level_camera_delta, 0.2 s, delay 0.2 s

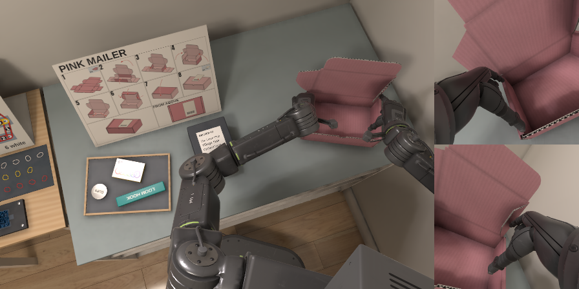R 466 957 398, -5 94 35, 30 -32 90, 61, tips 13 -11 103, 10 89 103, 5 37 62, -9 33 56, -18 33 50. L 286 1011 422, 25 97 -1, -9 1 -100, 63, tips 12 13 102, 12 -90 103, 5 -36 62, -8 -34 56, -18 -33 50. Base. Camera 1888, 0 95 30, 100 0 0

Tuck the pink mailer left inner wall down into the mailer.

R478510543504502492499t499500500i504499501m500500500r500501500l500499500 L500513499500500501485t499493502i501508502m500500500r500500500l500500500 B500500500
